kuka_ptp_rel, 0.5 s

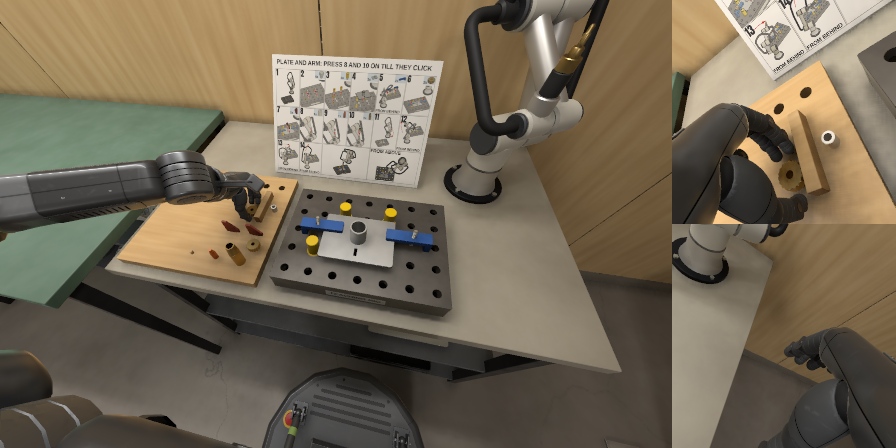R joints 65 114 -33 130 95 -70 37, 348 -421 241, 0 0 -100, 99 -17 0, 96, tips 15 -12 123, 21 106 124, 4 106 125, -13 107 122, -28 104 102. L joints 113 71 -117 121 50 -60 72, 490 319 43, 0 0 -100, -99 -14 0, 41, tips 15 -19 124, 23 -74 125, 6 -74 125, -10 -40 66, -21 -39 59. Torso joints 181. Base. Head 12 44. Camera 152 17 494, 58 15 -80, 20 -98 -3

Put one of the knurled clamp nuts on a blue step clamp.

L: PTP_REL {A1 -0.62, A2 -0.15, A3 -0.15, A4 -0.16, A5 -0.73, A6 0.39, A7 0.50}
L: GRIP(33.9)
L: SET_thumb({thumb_x 0.0, thumb_y -6.3, thumb_z 0.1})
L: SET_index({index_x 0.0, index_y 5.0, index_z 0.0})
L: SET_middle({middle_x 0.0, middle_y 5.0, middle_z 0.0})
